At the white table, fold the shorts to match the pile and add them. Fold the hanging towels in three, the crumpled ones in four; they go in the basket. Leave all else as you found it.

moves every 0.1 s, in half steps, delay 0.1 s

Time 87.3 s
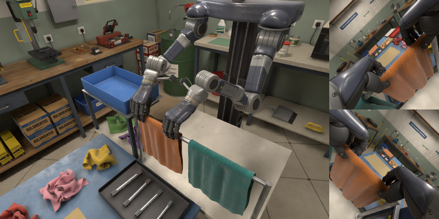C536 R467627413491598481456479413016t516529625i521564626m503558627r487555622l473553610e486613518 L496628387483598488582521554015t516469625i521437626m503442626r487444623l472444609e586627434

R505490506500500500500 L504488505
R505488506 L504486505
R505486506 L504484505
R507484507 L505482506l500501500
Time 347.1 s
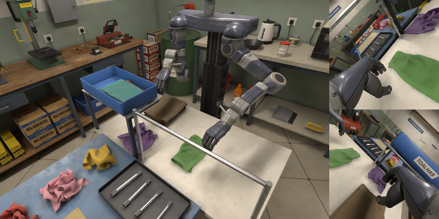C536 R488654512491598481456479413050t515515624i521579626m504579626r487580621l473582609e524667591 L546679419490599495589511543047t515484624i521423625m504422625r488422621l473421610e635629478

L549496521499518504500
L540496517498514503500
L529498514499510502500
L516498509500506500500
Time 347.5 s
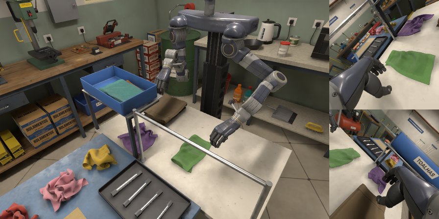C536 R488654512491598481456479413050t515515624i521579626m504579626r487580621l473582609e524667591 L556678423486599495594514532047t515484624i521423625m504422625r488422621l473421610e641631487

hold
hold
hold
hold
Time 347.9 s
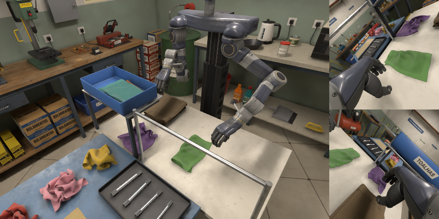C536 R488654512491598481456479413050t515515624i521579626m504579626r487580621l473582609e524667591 L557678423486599495594514530047t515484624i521423625m504422625r488422621l473421610e642631488

L498504513500496500500t500499500r500502500l500501500e505496504
L494508525500492500500t501493500i500503500m500502500
L491512536501490498500t500498500i500502500
L488516543501488498500t500492499i500504499m500503499
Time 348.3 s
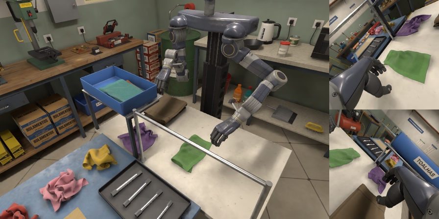C536 R488654512491598481456479413050t515515624i521579626m504579626r487580621l473582609e524667591 L556680426487599495593514534042t515480624i521424625m504423625r488424621l473421610e643631489

L486522547500486497500t500502500i501500500m500501500
L486528547500486497500i500499500
L486530544501488498500i500499501
L486530539501488498500e497520525
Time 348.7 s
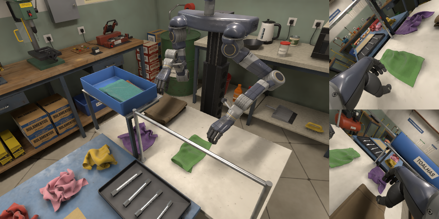C536 R488654512491598481456479413050t515515624i521579626m504579626r487580621l473582609e524667591 L554685436489599495589512543041t515481624i521425625m504425625r488424621l473421610e644634496

L487532538501490498500e501510516
L487534535501492498500e501502508
L488538531501492498500e499502502
L489542529501492498500e497504500
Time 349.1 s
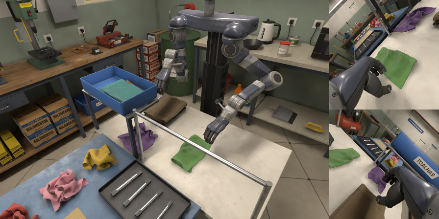C536 R488654512491598481456479413050t515515624i521579626m504579626r487580621l473582609e524667591 L551693444491599495586511550042t515482624i521425626m504425625r488424621l473421610e644637500

L490542527501494498500e494506498
L492540521500496497500e492506497
L492532514500498497500e492504494
L495524511501498498500e495504494
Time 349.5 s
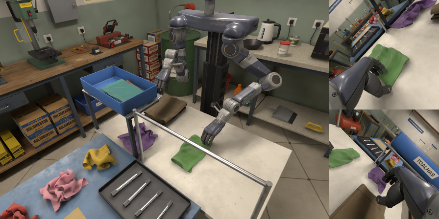C536 R488654512491598481456479413050t515515624i521579626m504579626r487580621l473582609e524667591 L549702448493600495584509554042t515482624i521425626m504425625r488424621l473421610e643638500

L497512508
L499502504
hold
hold
L500506503e499496494
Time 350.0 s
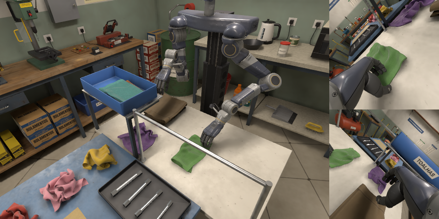C536 R488654512491598481456479413050t515515624i521579626m504579626r487580621l473582609e524667591 L548705449493600496584508554042t515482624i521425626m504425625r488424621l473421610e642639499

L502514504e501492491
hold
hold
hold
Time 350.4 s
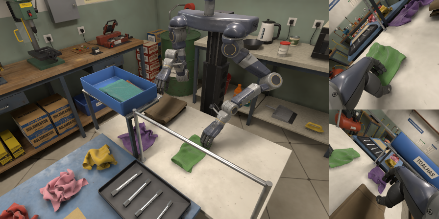C536 R488654512491598481456479413050t515515624i521579626m504579626r487580621l473582609e524667591 L548706450493600495584508554041t515481624i521425626m504425625r488424621l473422610e643638498

Lt500501501
L502506501
hold
Lt500497501i500505500m500504500r500504500l500502500
L503508500499500502500t500495500i500506500m500505500l500503500
Lt500495500i500506500m500505500r500504500e504492495
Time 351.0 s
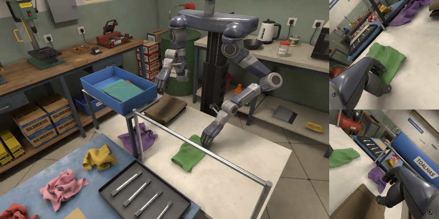C536 R488654512491598481456479413050t515515624i521579626m504579626r487580621l473582609e524667591 L548706450493600496584508554039t515481625i521427626m504427625r488426621l473423610e642638497

L503508500498500503500t500494500i500506500m500505500r500504500l500503500e505490494
Lt500494500i500506500m500505500r500504500l500503500e505492496
L502508501496500502500t500493500i500507500m500505500r500504500e505494496
L502508501495500504500t500493500i500507500m500505500r500504500l500503500e504494498
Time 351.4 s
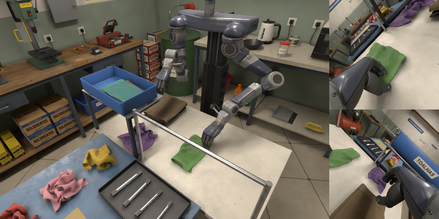C536 R488654512491598481456479413050t515515624i521579626m504579626r487580621l473582609e524667591 L549705449492600495584510554028t515477625i521435626m504433625r488431621l473426610e643635496

L502508501496500505500t500493500i500507500m500505500r500504500l500504500e503494500
L502508501496500505500t500493500i500507500m500505500r500504500e503496502
L502510501496500505500t500493499i500507499m500505499r500504500l500505500
L500510500495500506500t500493499i500507499m500506499r500504500l500505500
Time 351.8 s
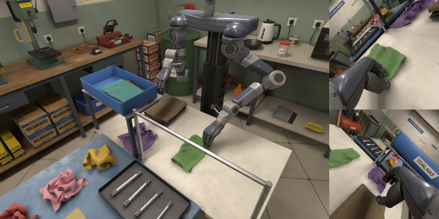C536 R488654512491598481456479413050t515515624i521579626m504579626r487580621l473582609e524667591 L549705450489599493583513554015t515471625i521443626m504439626r488436621l473430610e645633495

L500508500494500508500t500493499i500507499m500505500r500504500l500506500
L502508501494500508500m500504500r500504500l500506499
L502508501494500508500t500496500i500505499m500504500r500504500l500506499
L502508501495500506500t500497500m500505500r500504500l500506500e504500508
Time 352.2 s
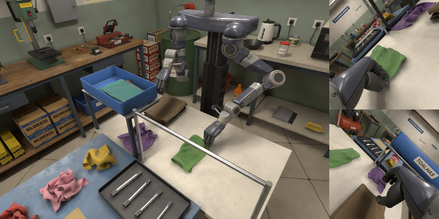C536 R488654512491598481456479413050t515515624i521579626m504579626r487580621l473582609e524667591 L548706449483598489582520553002t515464624i521450625m504445625r488441621l473438609e646634497

Lt500497500m500505500r500504500e502498501
Lt500497500m500505500r500504500l500505500
Lt500496500m500505499r500504500l500506500
Lr500505500l500505500
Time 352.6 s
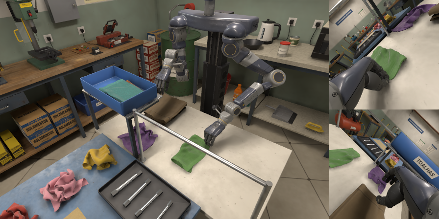C536 R488654512491598481456479413050t515515624i521579626m504579626r487580621l473582609e524667591 L548706449481597488582523553000t515461624i521452625m504450626r488446621l472445609e646633498

Lt500495500r500505500l500505500
Lt500495500r500505500
Lt500494500m500503500
Lt500493499
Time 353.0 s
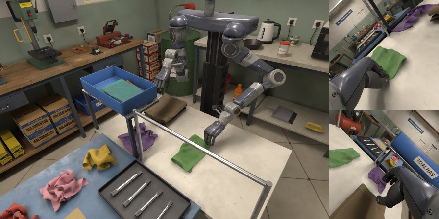C536 R488654512491598481456479413050t515515624i521579626m504579626r487580621l473582609e524667591 L548706450481597488582523553000t515460625i521450626m504451626r488452622l472450609e646633498

L503506500t502483493i499510496m500505497
L502498501t504469485i498518492m501509495
L500484500t506460476i496524488m502512493
L497466500
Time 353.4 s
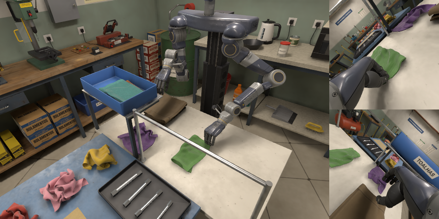C536 R488654512491598481456479413050t515515624i521579626m504579626r487580621l473582609e524667591 L548705449481598488582522553000t514454624i521449626m504454625r488453622l472451609e646633498

L495452504t507465478m502510494
L492446504
L490442503t507466479e508478486
L489442505501500498500t502506502i499497501m501496501r500496500l500497500e506466472
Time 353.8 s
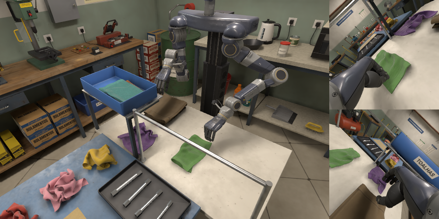C536 R488654512491598481456479413050t515515624i521579626m504579626r487580621l473582609e524667591 L547695449481597488582522553000t513451622i522453625m503454625r488453621l472451609e648630497

L488442503e505462466
L486442505501500498500m501497500e501468471
L486444505502500497500t502499499i499504498m501499499e499474474
L485446507t502494497i499507497m500500499e494476474
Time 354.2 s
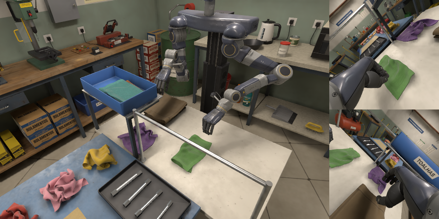C536 R488654511491598481456479413050t515515624i521579626m504579626r487580621l473582609e524667591 L544682450483598489582520553000t514454623i521447626m504451625r488449621l472448609e649623491

L485452507501500498500t502491496i499508497m500501499
L488462506502500497500t502493497
L492472504t501502500i500503499m500498501
L495484504i500502499m499498501
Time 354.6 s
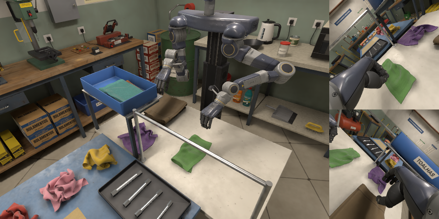C536 R488654512491598481456479413050t515515624i521579626m504579626r487580621l473582609e524667591 L542673451485598491583518553000t514452622i522448626m504451624r488449622l472448609e648618486

Lt500502500
hold
Lt500501500i500502500
hold
hold
